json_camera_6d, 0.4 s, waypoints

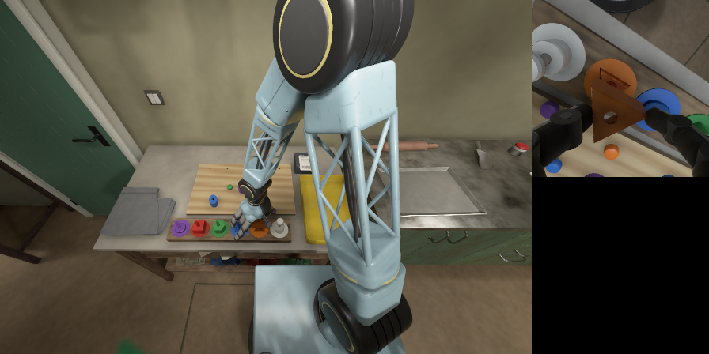R -42 188 857, -3 60 80, -88 37 -31, 50, tips 0 -38 176, 30 103 174, 0 35 178, -30 95 176. Base. Camera 925, 0 -62 -78
{"arm": {"position": [-0.042, 0.188, 0.857], "rotation": [0.481, 0.707, -0.519, -0.876, 0.367, -0.312], "gripper": 0.050, "thumb": [0.000, -0.038, 0.176], "index": [0.030, 0.103, 0.174], "middle": [0.000, 0.035, 0.178], "ring": [-0.030, 0.095, 0.176]}, "base": [0.000, 0.000, 0.000]}

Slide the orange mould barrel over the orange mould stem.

{"arm": {"position": [-0.040, 0.197, 0.869], "rotation": [0.479, 0.701, -0.528, -0.878, 0.369, -0.307], "gripper": 0.035, "thumb": [0.000, -0.026, 0.173], "index": [0.030, 0.108, 0.170], "middle": [0.000, 0.017, 0.173], "ring": [-0.030, 0.096, 0.176]}, "base": [0.000, 0.000, 0.000]}
